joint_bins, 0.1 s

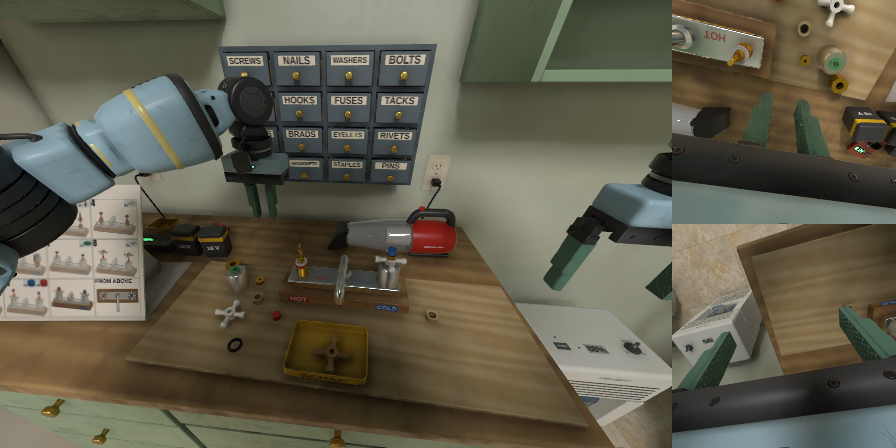R joints 140 58 -88 109 -68 108 -126, 424 -302 243, -1 0 -100, 0 100 0, 110. L joints 131 30 -90 71 101 -104 42, 584 214 219, 0 1 -100, 1 100 1, 24. Torso joints 433. Base. Head 7 32. Camera 188 11 455, 84 11 -54, 12 -99 0

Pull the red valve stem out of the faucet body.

128 128 128 128 128 128 128 255 125 123 127 132 128 133 136 57 128 128 128 128 128 128
